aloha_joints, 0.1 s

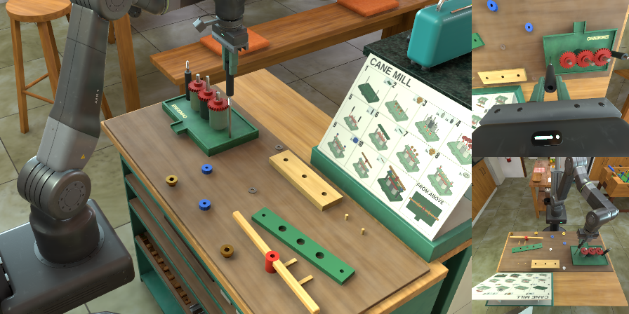R joints -21 36 61 0 83 21, 612 145 273, 0 0 -100, 0 100 0, 22. Torso joints 472. Base. Camera -90 -961 1019, 43 65 -63, 84 -54 1
[-0.371, 0.629, 1.060, -0.001, 1.449, 0.372, 0.20, 0.472, 0.000, 0.000, 0.000]

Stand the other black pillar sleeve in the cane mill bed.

[-0.371, 0.633, 1.076, -0.001, 1.431, 0.372, 0.00, 0.472, 0.000, 0.000, 0.000]
